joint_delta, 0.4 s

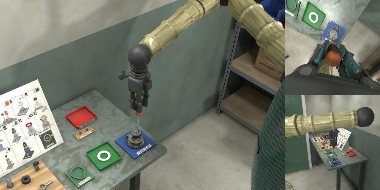R joints 105 60 65 120 92 77 81, 618 -277 246, -3 0 -100, -38 -93 1, 30. Torso joints 808. Camera 411 780 1201, 14 -75 -64, -98 -22 4

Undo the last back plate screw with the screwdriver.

R497504501502496491963491 T502
